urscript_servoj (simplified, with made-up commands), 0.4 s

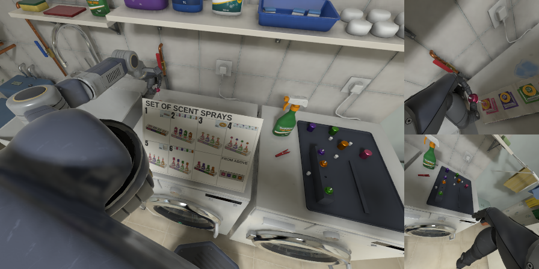R joints 96 49 -58 131 61 -101 11, 344 -341 255, 0 0 -100, 100 0 0, 96, tips 15 -12 123, 21 106 124, 4 106 125, -13 107 122, -28 104 102. L joints 85 81 -94 60 86 -45 -4, 481 639 151, 0 0 -100, -93 -37 0, 9, tips 18 -30 107, 18 -62 109, 7 -45 62, -11 -43 56, -22 -42 51. Torso joints 672. Base. Head 39 52. Camera 91 48 677, 48 39 -79, 63 -78 0
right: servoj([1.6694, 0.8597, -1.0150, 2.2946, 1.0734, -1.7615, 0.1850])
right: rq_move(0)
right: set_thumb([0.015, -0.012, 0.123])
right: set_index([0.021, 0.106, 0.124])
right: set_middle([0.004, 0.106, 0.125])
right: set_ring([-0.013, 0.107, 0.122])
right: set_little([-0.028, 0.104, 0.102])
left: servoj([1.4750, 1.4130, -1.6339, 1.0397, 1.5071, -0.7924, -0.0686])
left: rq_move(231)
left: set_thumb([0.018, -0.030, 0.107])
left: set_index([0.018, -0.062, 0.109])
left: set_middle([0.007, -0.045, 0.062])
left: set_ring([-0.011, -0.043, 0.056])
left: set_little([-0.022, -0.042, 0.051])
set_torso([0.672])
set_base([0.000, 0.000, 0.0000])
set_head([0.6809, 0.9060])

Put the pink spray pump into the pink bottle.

right: servoj([1.6713, 0.8569, -1.0178, 2.2948, 1.0708, -1.7602, 0.1828])
left: servoj([1.4669, 1.3889, -1.6649, 1.0100, 1.5227, -0.7514, -0.0936])
left: rq_move(255)
left: set_thumb([0.019, -0.034, 0.105])
left: set_index([0.019, -0.054, 0.103])
set_base([0.000, 0.000, 0.0003])
